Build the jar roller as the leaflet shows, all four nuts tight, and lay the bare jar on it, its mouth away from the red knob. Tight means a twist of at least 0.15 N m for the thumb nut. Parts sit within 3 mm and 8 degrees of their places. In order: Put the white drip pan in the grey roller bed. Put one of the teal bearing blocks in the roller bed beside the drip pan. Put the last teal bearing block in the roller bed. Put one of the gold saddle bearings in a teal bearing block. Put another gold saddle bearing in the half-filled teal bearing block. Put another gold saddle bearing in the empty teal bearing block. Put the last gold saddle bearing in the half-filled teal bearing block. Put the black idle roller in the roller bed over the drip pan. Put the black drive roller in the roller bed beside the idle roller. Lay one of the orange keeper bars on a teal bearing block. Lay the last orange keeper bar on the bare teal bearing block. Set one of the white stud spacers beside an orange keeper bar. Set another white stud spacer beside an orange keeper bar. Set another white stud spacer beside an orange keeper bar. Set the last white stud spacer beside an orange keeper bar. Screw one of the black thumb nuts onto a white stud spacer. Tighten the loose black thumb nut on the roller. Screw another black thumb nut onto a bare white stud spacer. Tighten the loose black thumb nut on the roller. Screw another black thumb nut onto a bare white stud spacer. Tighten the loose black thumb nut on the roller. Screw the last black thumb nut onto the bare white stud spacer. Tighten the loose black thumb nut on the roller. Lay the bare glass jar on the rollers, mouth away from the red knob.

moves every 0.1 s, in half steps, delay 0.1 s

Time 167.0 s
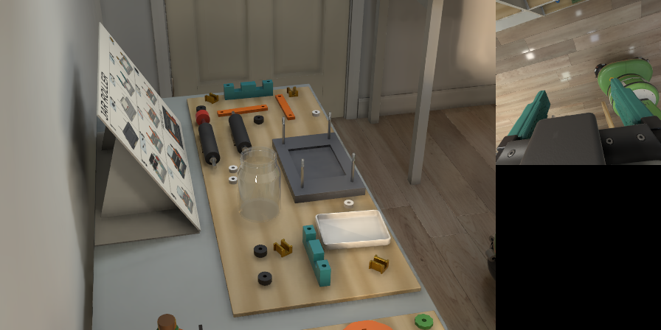C532 R622632530500600500492500600094e579588599

hold
B502502500
B507506500
B513512500
B518519500
B524524500
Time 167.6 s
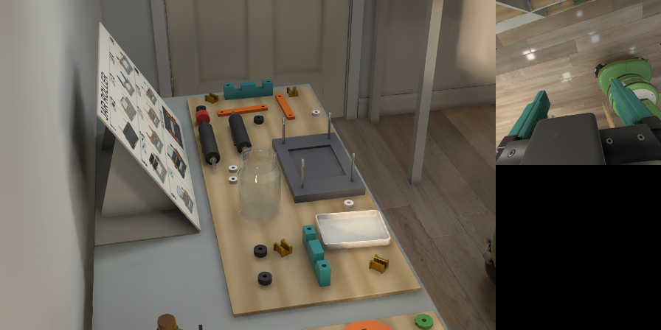C532 R618632526500600500492500600094e576588596

B529529500
B534533501
B537536501
B538537500
B539538500
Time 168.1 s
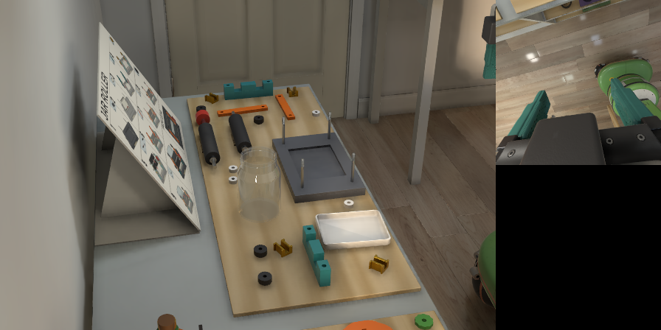C532 R602632507500600500492500600094e561588578

B539538500
B538537500
B535534501
B531531501
B526526500
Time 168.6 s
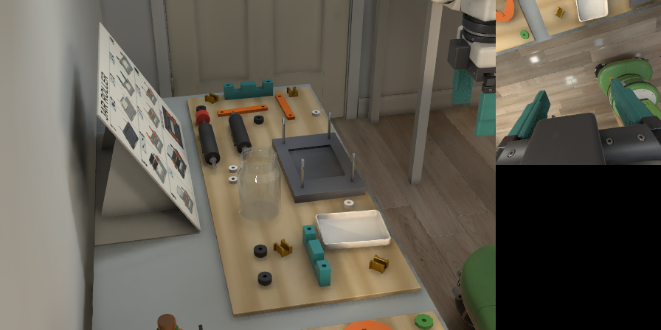C532 R584632485500600500492500600094e542588556

B521520500
B515515500
B508509500
hold
hold
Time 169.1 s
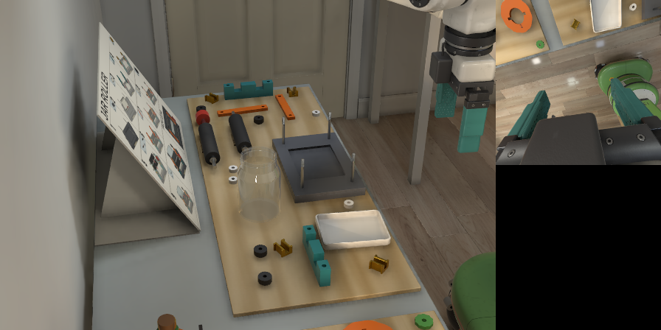C532 R576632476500600500492500600094e533588545

hold
hold
hold
R489518508
R477542519
R463566529
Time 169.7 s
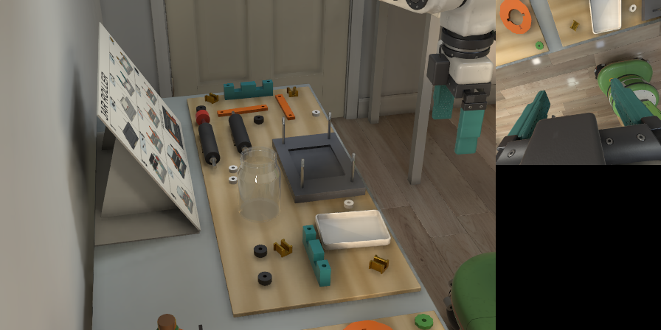C532 R574634478500600500492500600094e532589546

R456580536
R449588541
R447590542
R447592540
R447592540
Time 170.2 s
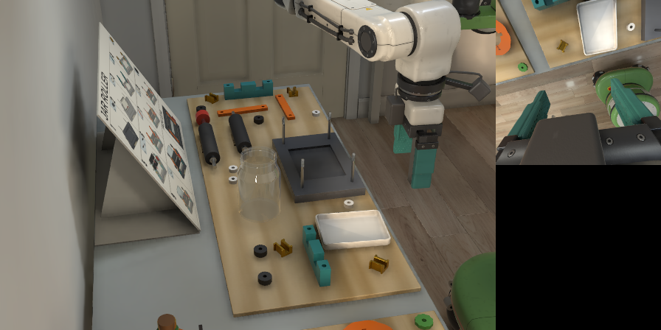C532 R562656487500600500492500600094e525601559

R447592540
R447590540
R451588541
R454580537
R463564529
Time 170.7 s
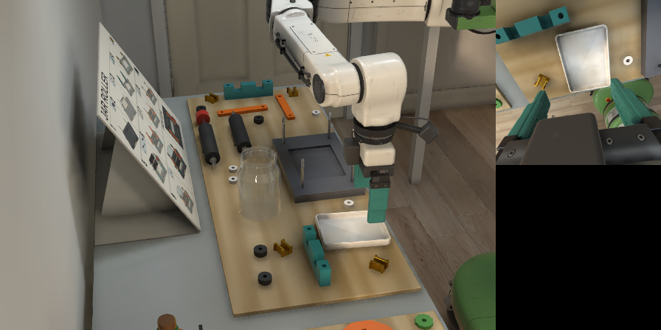C532 R549680498500600500492500600094e521615574

R475544520
R488522510
R495506503
hold
hold
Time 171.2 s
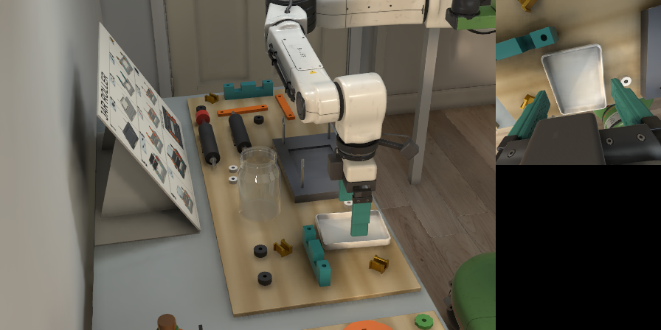C532 R544688501500600500492500600094e521620580

hold
hold
hold
R500498498
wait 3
R502514500500498500500
R504530501500496500500
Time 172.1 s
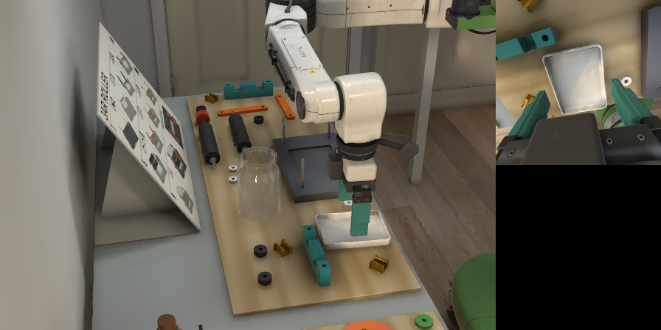C532 R544688501500600500492500600094e520620580

R504536501
R502530500
R500518500
hold
hold
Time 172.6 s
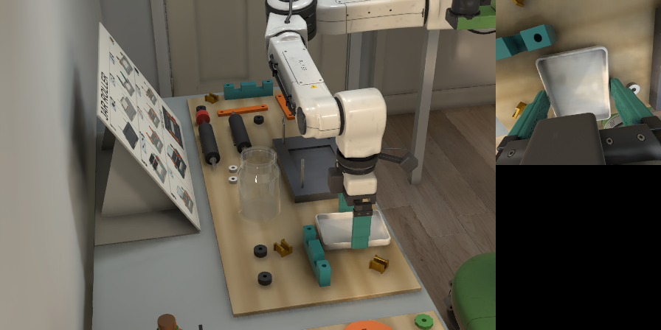C532 R544695501500600500490500599094e521624579

R502498500500500500486
hold
hold
hold
hold
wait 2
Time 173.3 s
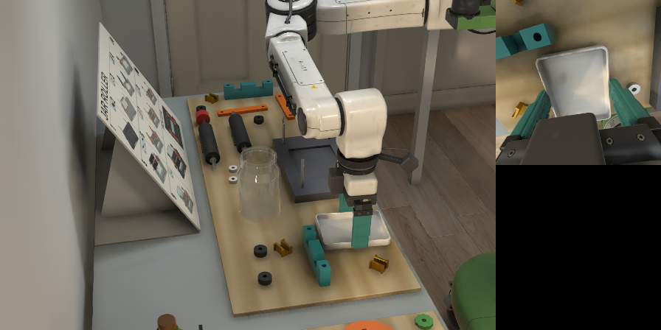C532 R545695501500600500490500599089e521624579

hold
R500476500500508500500
R500448502500518500500
R497422506500538502500
R497414518500556500500
R491426547500566500500e502462549
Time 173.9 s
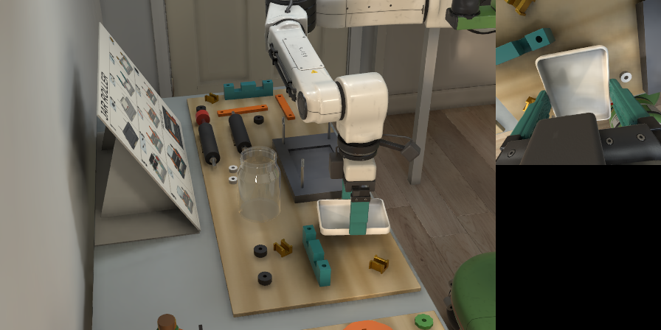C532 R544686502500600500504500600089e520619580

R482446576500568500500e505476584
R477462596500568500500
R478468604500568498500
R477472608502568498500
R477472608502568500500
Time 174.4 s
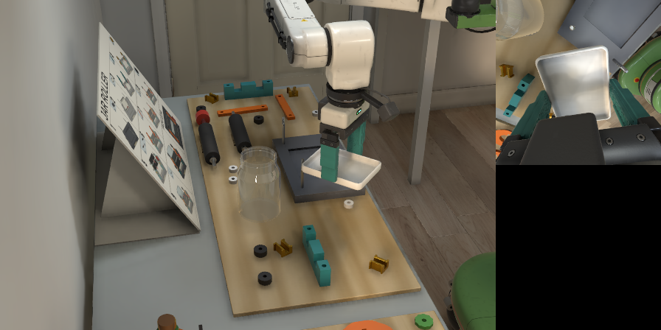C532 R540672521500600499561501580089e523611602

R477474606500568500500
R478482602500568500500
R480500588500562498500
R483522572502552500500
R488552549502530500500
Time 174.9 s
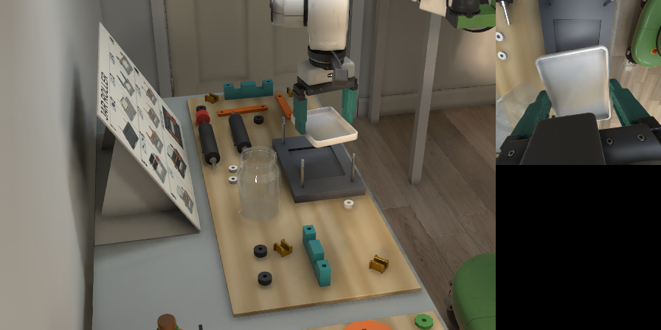C532 R534667547500600499595500530089e535607630

R495572530500512500500
R498568512500502500500
R499550504
R500526500
hold
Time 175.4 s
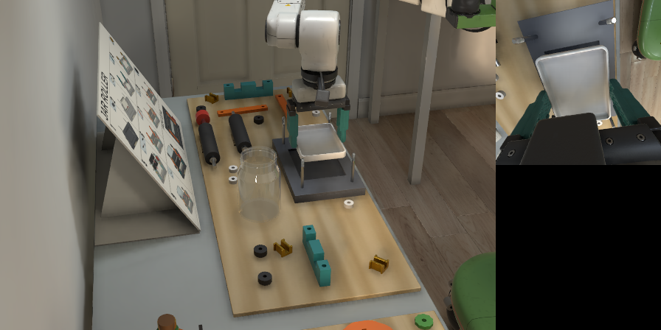C532 R533682555500600500599500517089e539615637

hold
hold
R500516498
R501534496500498500500
R501536496
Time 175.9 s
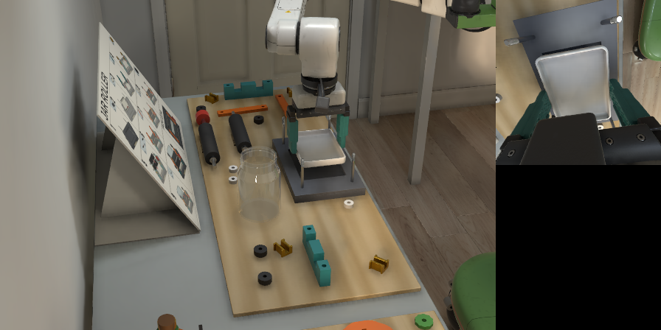C532 R533686555500600500599500517089e539617636

R500526498
R500520500
R500516500
R500510500
hold
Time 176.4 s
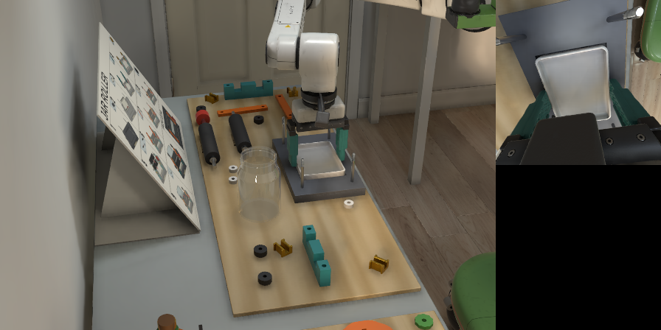C532 R533692554500600500598500518089e538621636

hold
hold
R500500500502500500510
hold
R500500500500500500500
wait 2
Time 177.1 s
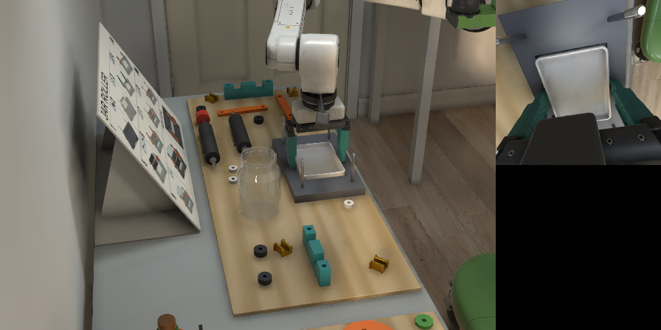C532 R533692554500600500598500518094e538621635

hold
R500476500
R500450500
R500422502
R501406496500500500496e502452500
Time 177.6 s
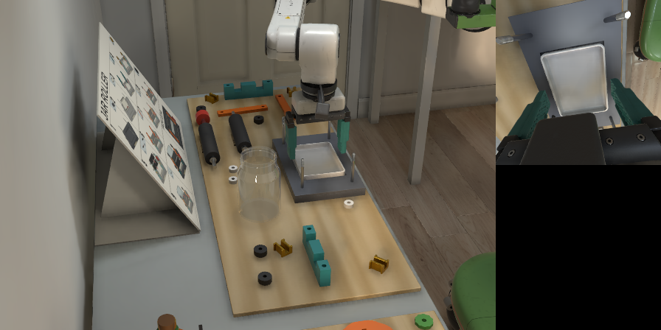C532 R533685554500600500598500518094e538618636

R499402478
R497412453500500500485
R494440424
R491470401500502498475
R491488389
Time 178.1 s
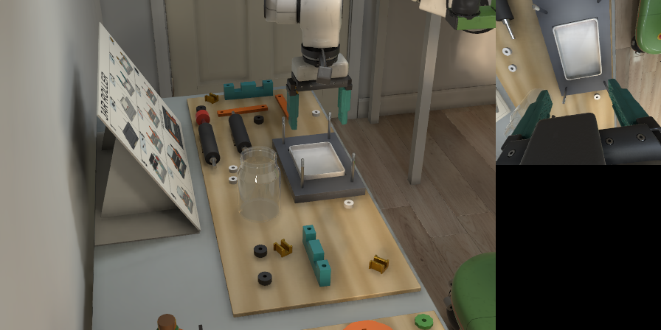C532 R532665543500600500598500518082e534606628

R491494389500500500481
R491498389500500502500
R491498389500500502488
R493498390
R491498389498500500488
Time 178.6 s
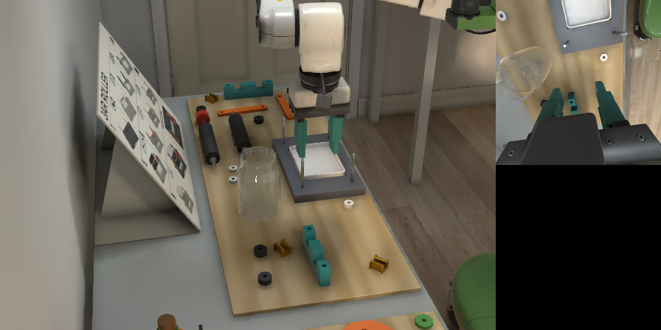C532 R529664514500600501599500517048e523604599

R491498389
R490504393500502502491
R493524404
R493546418
R494566446
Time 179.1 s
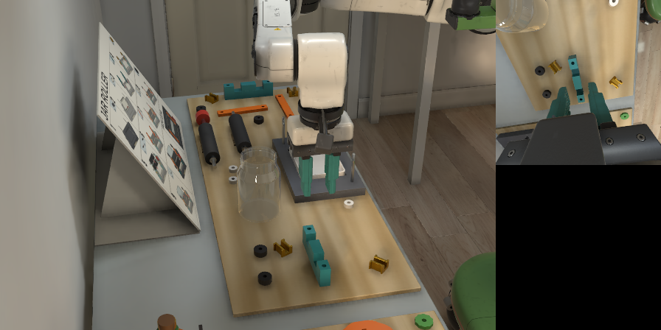C532 R527667487500600501599500516030e522605571

R498576471
R497570491498500500500
R500552498
R500526502
R500508500
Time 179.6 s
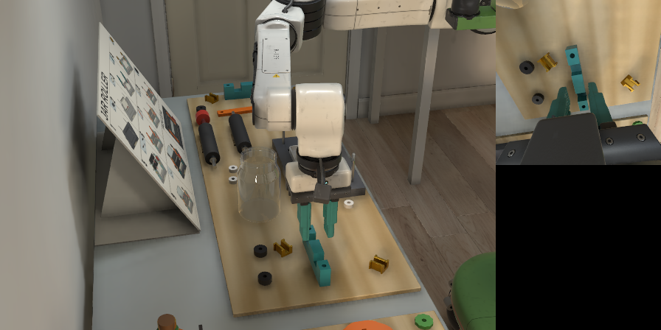C532 R526683481500600500599500516030e522615563

hold
hold
hold
R500514500
R500530498500498500500
R502538498
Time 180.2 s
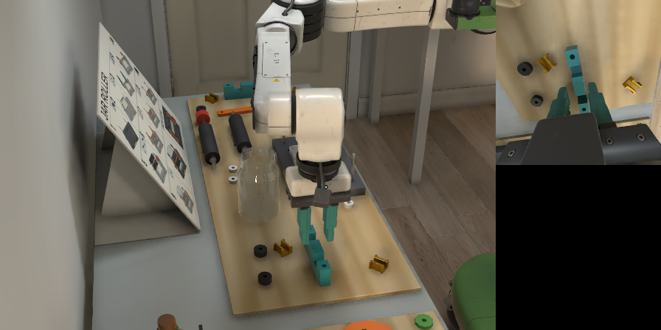C532 R526685481500600500599500516030e522616563

R502536500
R500532500
R500528500
R500516500
hold
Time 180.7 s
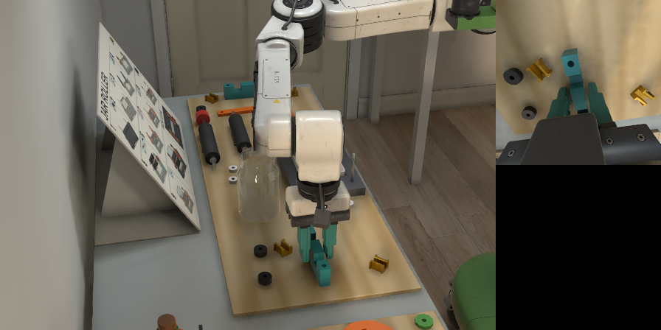C532 R526694481500600500599500517030e523621562

R502500500
R502500500500500500479
hold
hold
hold
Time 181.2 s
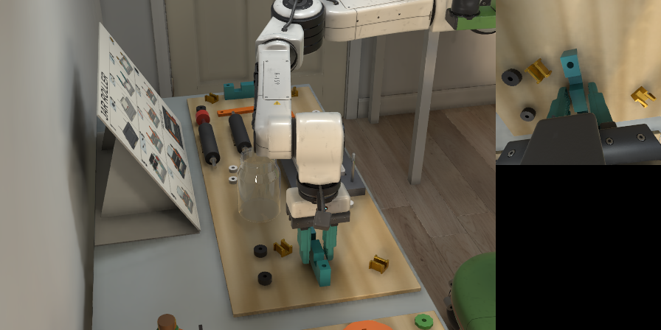C532 R526694481500600500599500517030e523621562

hold
hold
hold
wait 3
R500476500500492500500
R500448500500482500500
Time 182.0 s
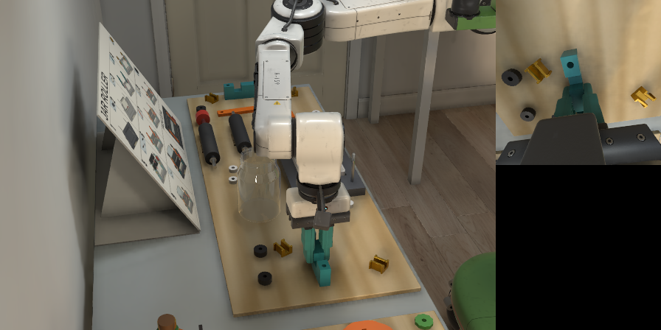C532 R526694481500600500599500517017e523621562

R500420502500464500500
R501406508500446500500
R504408527500436500500
R508420550500432500500
R515440575500432500500e493478572
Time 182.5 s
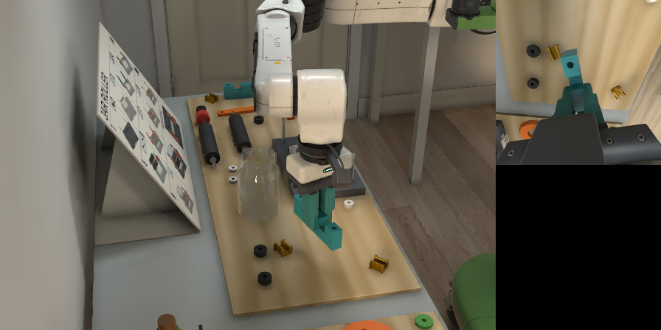C532 R527675483500600500586500551017e522611565

R518456594502432500500e494486590
R518466604502434498500e499486599
R520468606502434498500
R520468606500434498500
R520470606500434500500
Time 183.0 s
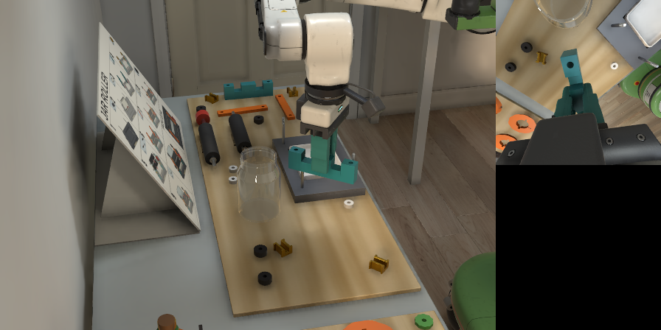C532 R531663506499600500541500591017e522605588

R519476600502434500500
R518490590502436500500
R514522569502454498500
R509550548500476498500
R504558525500490498500
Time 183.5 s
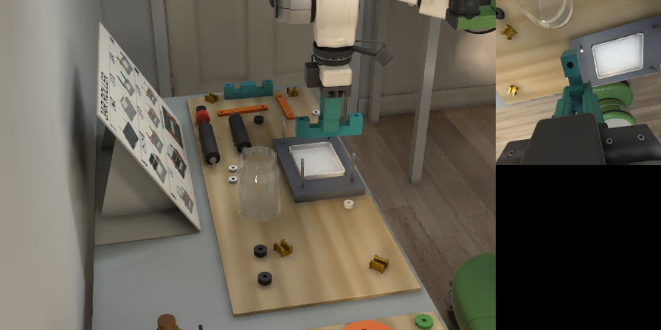C532 R536660530499600500487500599017e527606612

R503546509
R500526500
hold
hold
hold
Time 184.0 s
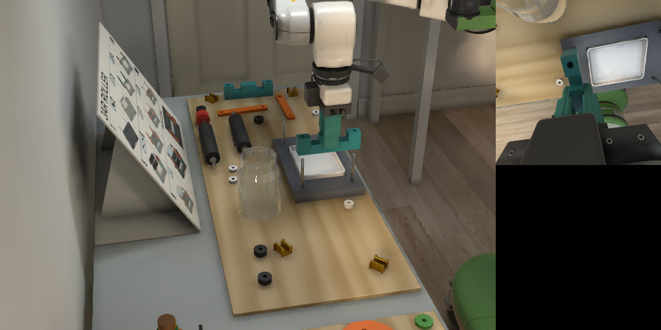C532 R536670533500600500483500599017e527612615

R502508502
R501518504502502502500
R502520502
R502518500500500500500
R500522500
R500528500
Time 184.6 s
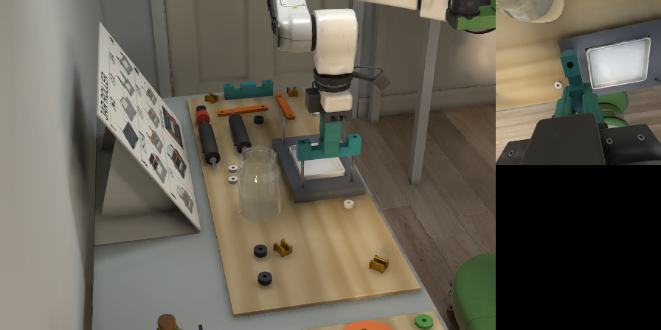C532 R536673534499600501483499599017e527614615

R500536500
R500544500
R500546500
R502544500
R502536500
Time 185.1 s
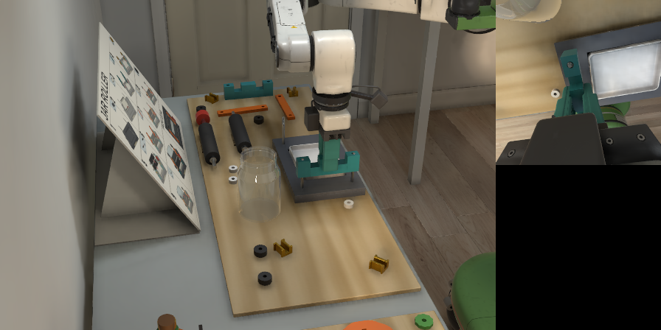C532 R536684534500600500483499599017e527620615

R500526500
R500512500
hold
hold
R500500500500500500510
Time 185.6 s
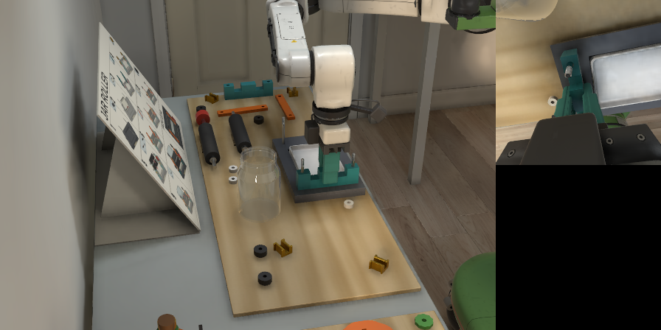C532 R536689534499600500483500599017e527623615

R500500500500500500505
hold
hold
hold
hold
hold
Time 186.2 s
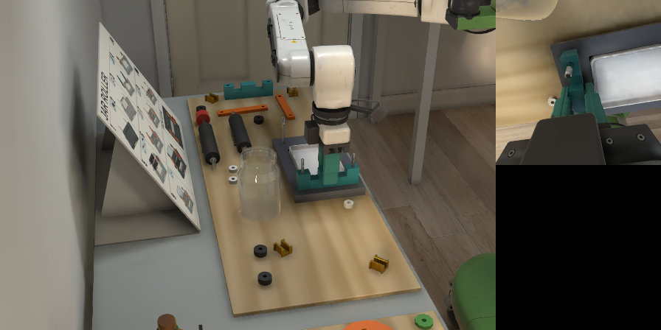C532 R536690534500600500483500599022e527623615

hold
R500474500
R500446500500506500500e500478502
R500422502500530500500
R499416506500554500500
R492428525500568500500
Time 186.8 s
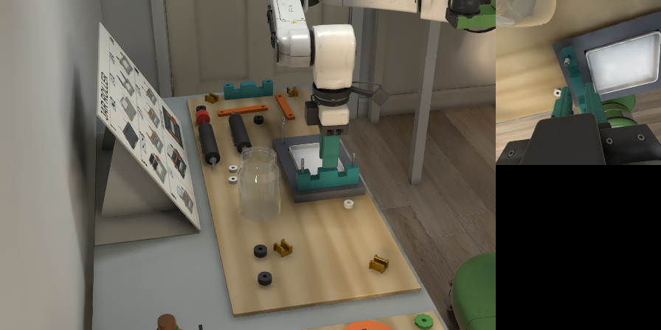C532 R536678534500600500497500600022e527619616

R484452548500572500500
R474480573500572500500
R468500588500572500500
R465510596500572498500
R467510596500570500503
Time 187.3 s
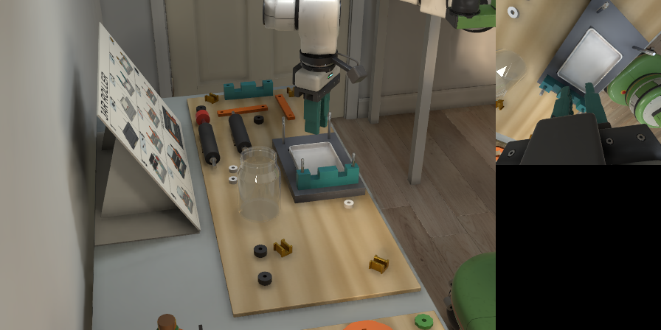C532 R530670551500600500558500581022e535612630

R467510598500570500500
R467510598500572500500
R465510598500572500500
R465510598502572500503
R465510598502570500500
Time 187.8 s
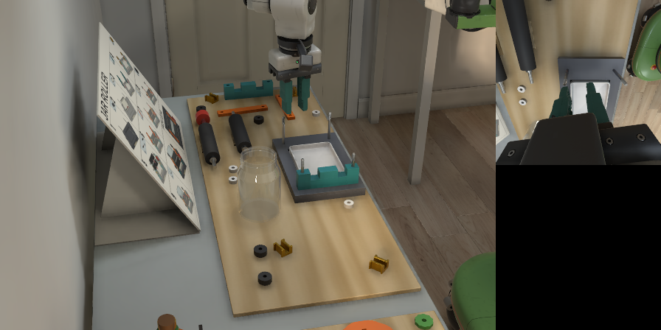C532 R522673576500600500596500529026e552613651

R465510596500570500500
R465510596500572500500e557510539
R465510598502572500500e550512532
R465508598502572500503
R467508598500570500500
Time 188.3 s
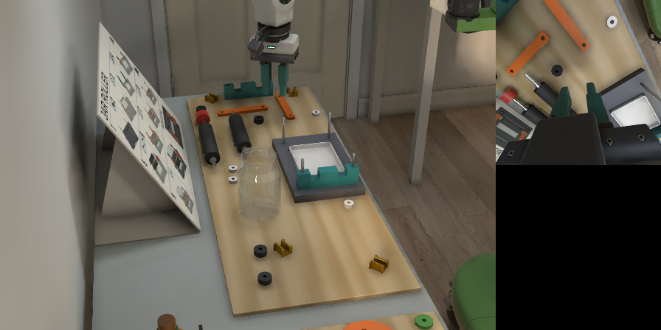C532 R512675602501600500594500465029e567615662

R467512596500570500500
R465510596502572502500
R465510596502572502500
R467510598502570500500
R467510594500568500500
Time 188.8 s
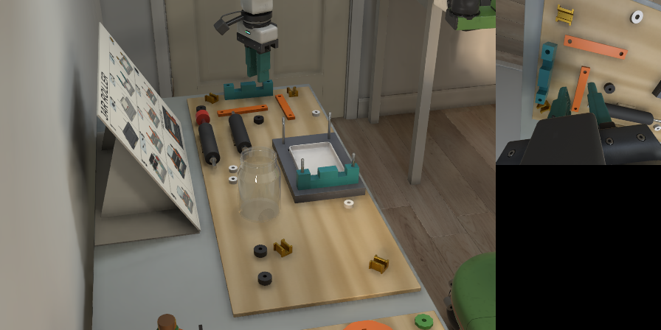C532 R503678627500600500553500415029e575617666

R468510586500564500500
R478518561502544500500
R489522533502524500500
R496516512
hold
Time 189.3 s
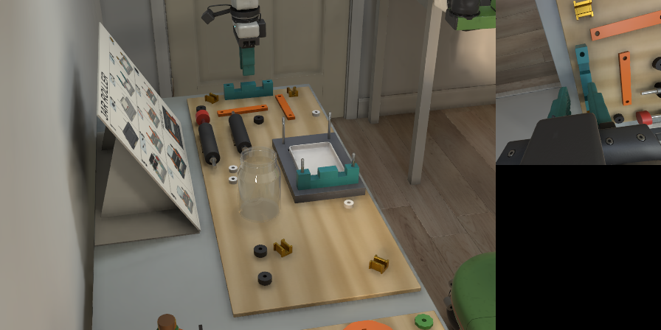C532 R498683643501600500515500401029e576619667

hold
hold
R502500490
R501500482
R501500480
R503498482
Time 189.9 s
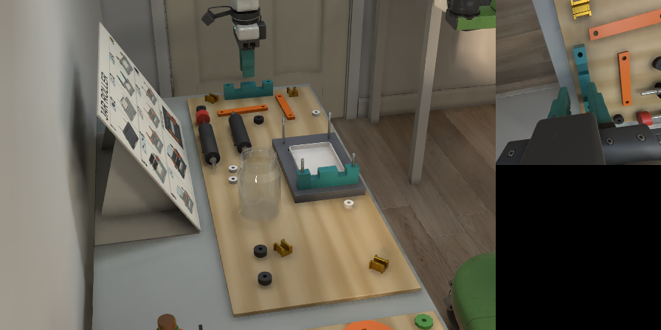C532 R498683642500600500515500401029e576619666

hold
R501500496
hold
hold
hold
R500514500
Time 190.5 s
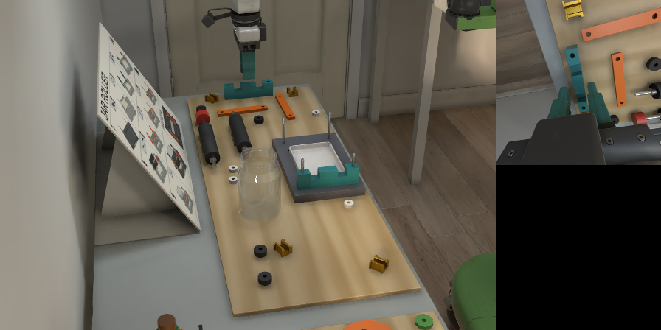C532 R498683639500600500515500401029e575619666

R500530500
R500538500
R500536500
R500532500
R500528500
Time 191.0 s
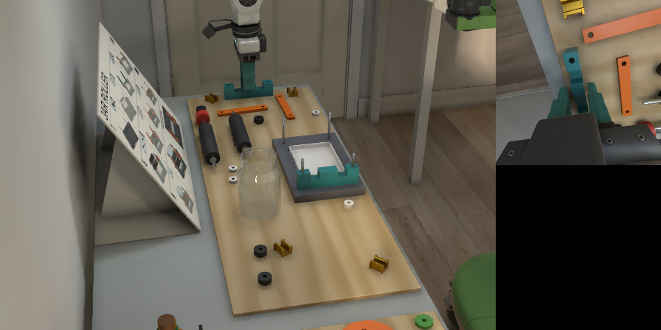C532 R498691639501600500515500401029e575623666

R500516500
hold
hold
R500500498500500502480
hold
hold
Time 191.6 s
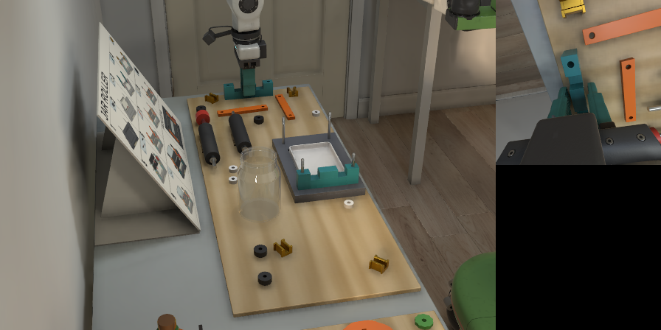C532 R498694639500600500515500401029e575625666

hold
hold
hold
hold
hold
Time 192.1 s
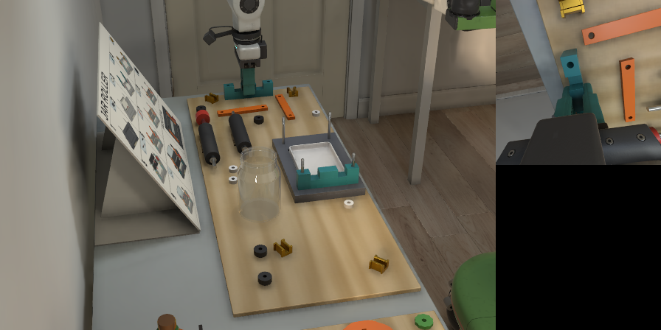C532 R498694639500600500515500401017e575625666

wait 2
R502476498500498500500
R505456495500492500500
R511456479500470500500e504482503
R518472464500446498500
R524480453500434500500
